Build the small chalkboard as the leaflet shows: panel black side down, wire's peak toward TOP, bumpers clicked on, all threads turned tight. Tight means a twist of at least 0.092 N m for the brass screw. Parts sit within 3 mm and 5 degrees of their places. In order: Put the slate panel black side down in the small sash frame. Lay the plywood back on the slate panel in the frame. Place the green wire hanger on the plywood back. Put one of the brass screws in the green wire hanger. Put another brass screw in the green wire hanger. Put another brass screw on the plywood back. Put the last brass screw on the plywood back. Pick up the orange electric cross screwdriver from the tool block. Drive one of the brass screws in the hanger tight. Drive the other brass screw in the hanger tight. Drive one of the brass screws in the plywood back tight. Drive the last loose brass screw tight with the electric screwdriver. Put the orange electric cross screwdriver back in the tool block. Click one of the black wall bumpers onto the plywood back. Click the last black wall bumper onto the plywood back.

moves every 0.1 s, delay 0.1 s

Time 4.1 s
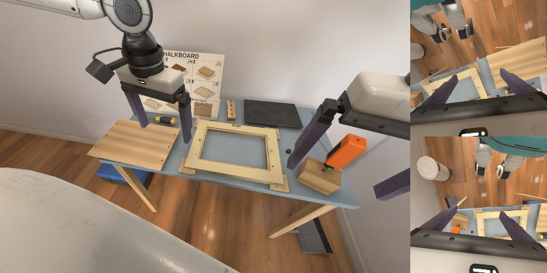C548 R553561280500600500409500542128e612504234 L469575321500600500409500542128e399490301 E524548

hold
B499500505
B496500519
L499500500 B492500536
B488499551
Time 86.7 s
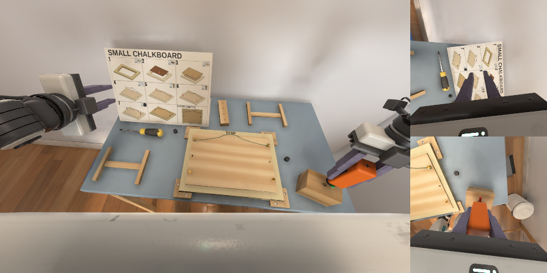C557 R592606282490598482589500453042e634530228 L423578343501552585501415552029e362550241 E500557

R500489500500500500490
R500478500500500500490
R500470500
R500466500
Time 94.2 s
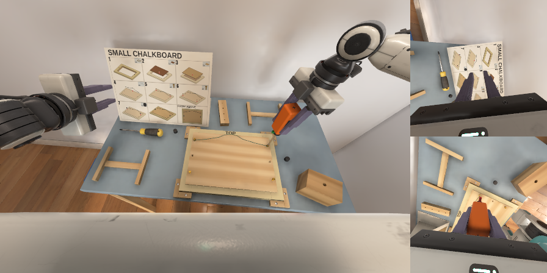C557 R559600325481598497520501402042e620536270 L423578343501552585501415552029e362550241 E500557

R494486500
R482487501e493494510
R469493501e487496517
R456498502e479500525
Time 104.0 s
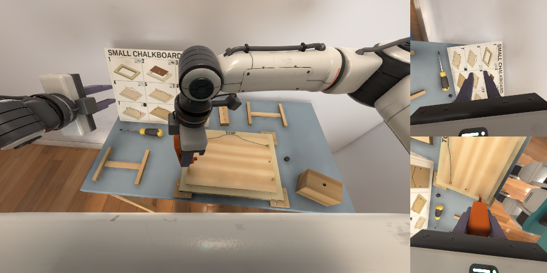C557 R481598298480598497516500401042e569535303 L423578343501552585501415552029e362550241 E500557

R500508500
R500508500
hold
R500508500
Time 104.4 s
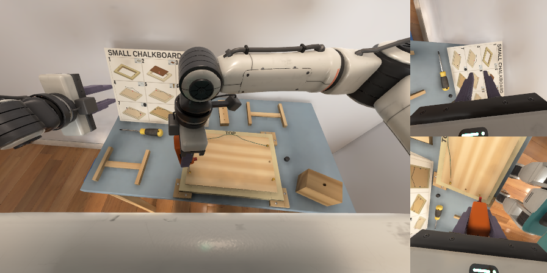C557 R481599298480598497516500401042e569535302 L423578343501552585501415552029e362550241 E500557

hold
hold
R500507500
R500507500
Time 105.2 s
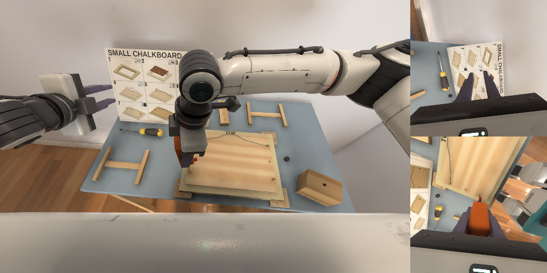C557 R481600298480598497516500401042e569536302 L423578343501552585501415552029e362550241 E500557

hold
R500507500
hold
hold
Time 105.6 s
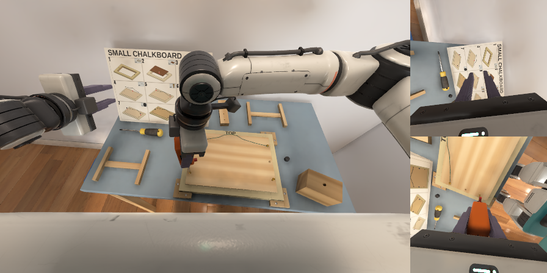C557 R481600298480598497516500401042e569536302 L423578343501552585501415552029e362550241 E500557

hold
R500507500
hold
hold
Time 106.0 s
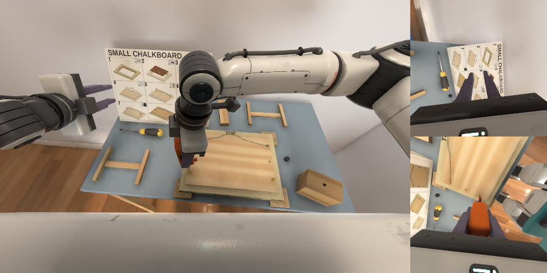C557 R481600298480598497518500402042e569536302 L423578343501552585501415552029e362550241 E500557

hold
hold
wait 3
R500503500500499500500
R500499500500496500500
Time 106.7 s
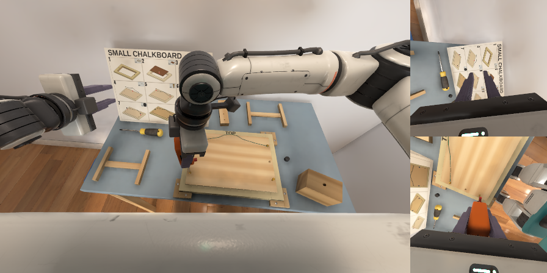C557 R481600298480598497518500402042e569536302 L423578343501552585501415552029e362550241 E500557

R501493500
R504487499
R514488498500499500500
R524493497500498500500
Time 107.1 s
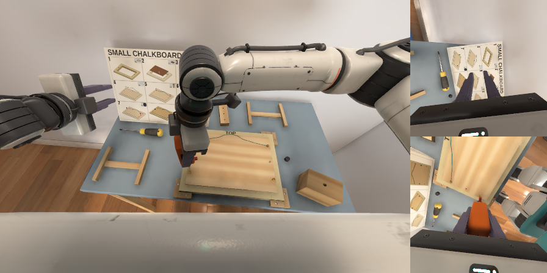C557 R483597297481598496521500402042e572534302 L423578343501552585501415552029e362550241 E500557

R536498497499497500500
R545500495499497499500
R550500494499496499500
R552500495499494499500
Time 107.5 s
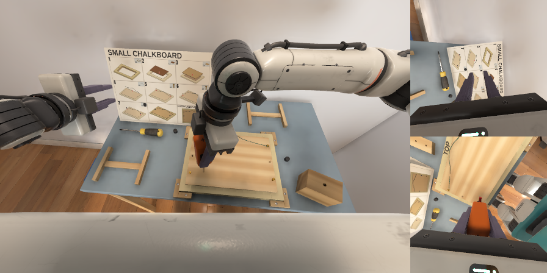C557 R499596295481598495525500403042e590535296 L423578343501552585501415552029e362550241 E500557

R552499495499494499500
R551497495500494499500
R551495495500494499500e542492466
R551494495500495499500
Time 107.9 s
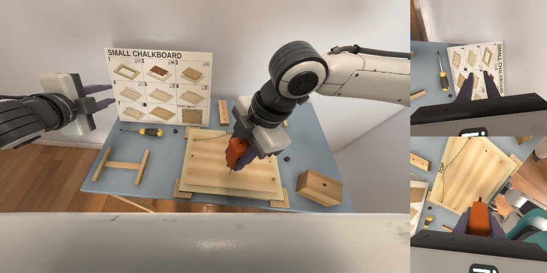C557 R522596293482598493534500406042e610534282 L423578343501552585501415552029e362550241 E500557

R551492496500496500500
R550491496500496500500
R546491496500497500500
R541492497
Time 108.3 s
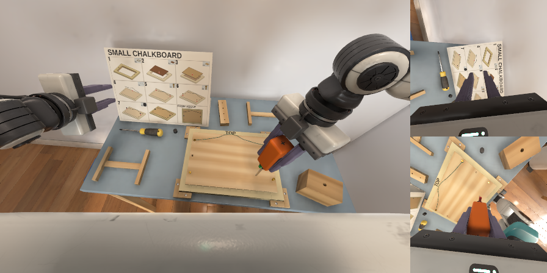C557 R543592291482598492540500408042e625532262 L423578343501552585501415552029e362550241 E500557

R531497498500499500500
R521503499
R510508500
R503510500500500499500
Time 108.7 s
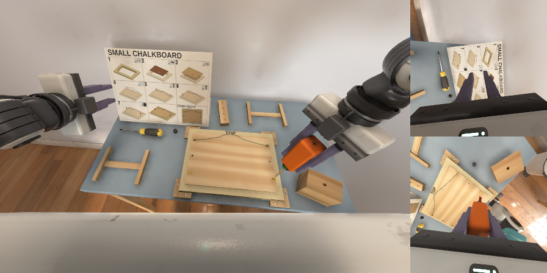C557 R555592290481598492541500409042e629532252 L423578343501552585501415552029e362550241 E500557

R500507500
R499503500
hold
hold
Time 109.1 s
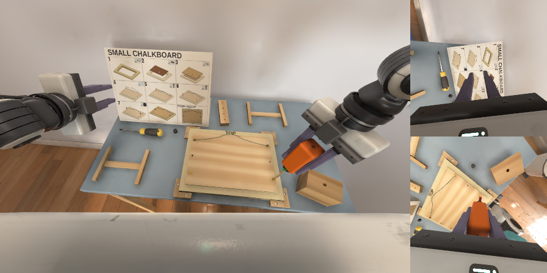C557 R556595290482598492541500409042e629533252 L423578343501552585501415552029e362550241 E500557

hold
R500503501
R499506501
R499507500
R500505500
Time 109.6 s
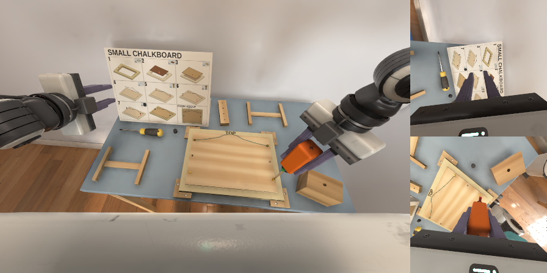C557 R555597290482598492541500409042e629533253 L423578343501552585501415552029e362550241 E500557

R500504500
R500505500
R500507500
R500508500
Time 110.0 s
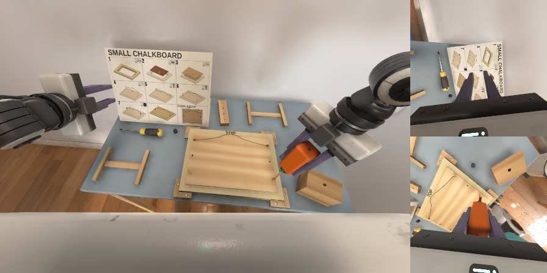C557 R555598290482598492541500409042e629534253 L423578343501552585501415552029e362550241 E500557

hold
R500508500
R500508500500500501500
R500508500
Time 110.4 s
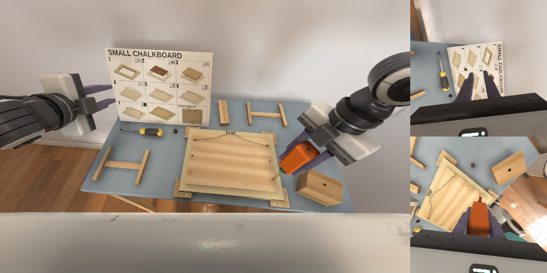C557 R555598290482598492541500409042e629534253 L423578343501552585501415552029e362550241 E500557

R500508500
R500508500
R500508500
R500508500
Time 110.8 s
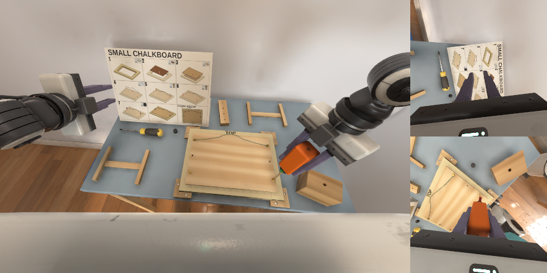C557 R555599290482598491542500409042e629534253 L423578343501552585501415552029e362550241 E500557

hold
R500508500
hold
hold
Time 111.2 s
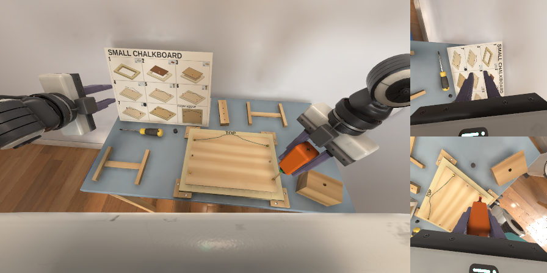C557 R555599290482598491542500409042e629534253 L423578343501552585501415552029e362550241 E500557

R499507500
R499507500
R500507500
R500507500
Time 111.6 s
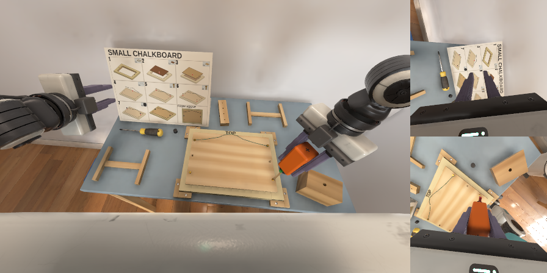C557 R555600290482598491541499409042e629534253 L423578343501552585501415552029e362550241 E500557

hold
hold
R500506500
R500506500
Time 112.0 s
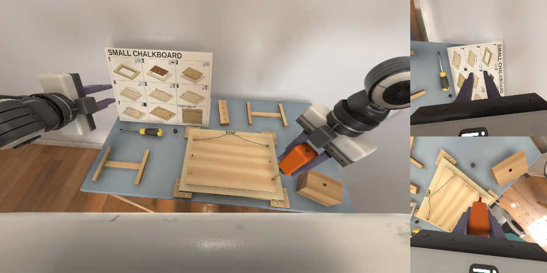C557 R555600290482598491542499409042e629534253 L423578343501552585501415552029e362550241 E500557

hold
hold
R500507500
hold
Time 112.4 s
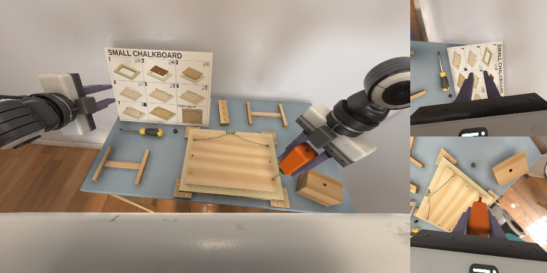C557 R555600290482598491543500410042e629534253 L423578343501552585501415552029e362550241 E500557

hold
hold
hold
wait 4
R500504500500499500500
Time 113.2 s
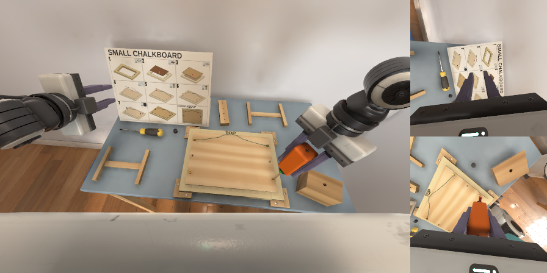C557 R555600290482598491543500410042e629534253 L423578343501552585501415552029e362550241 E500557

R500500500500497500500
R502491500500496500500
R506482499500496500500
R518476498501493500500
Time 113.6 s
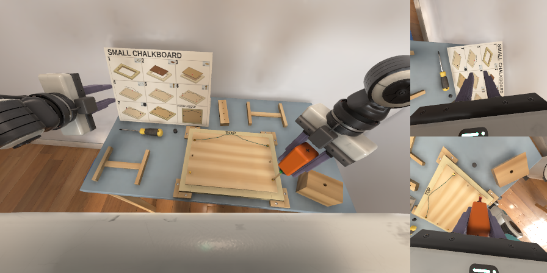C557 R556598290483598490547500412042e629533252 L423578343501552585501415552029e362550241 E500557

R529478497501488499500
R534481496501484499500
R534485495500482499500
R532487494500481499500
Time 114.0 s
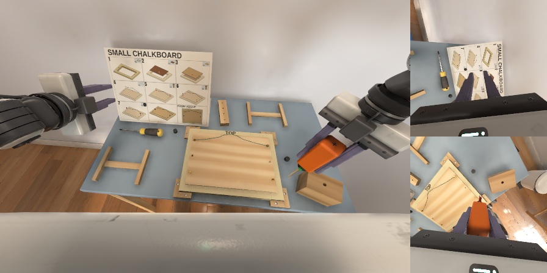C557 R568589288485598489563500422042e632531243 L423578343501552585501415552029e362550241 E500557

R532488492500481499500
R535489491499481500500
R538490490499483500500
R534493490499487500500
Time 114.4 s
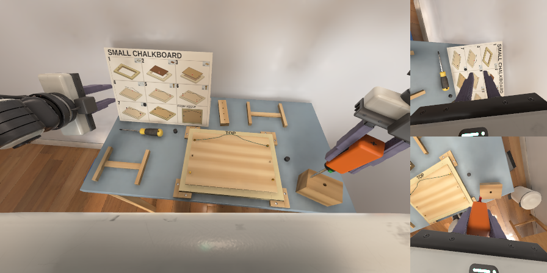C557 R583584285489598484582500443042e633529233 L423578343501552585501415552029e362550241 E500557

R527498492499492500500
R515505495499496500500
R505510498
R501508500500499499500
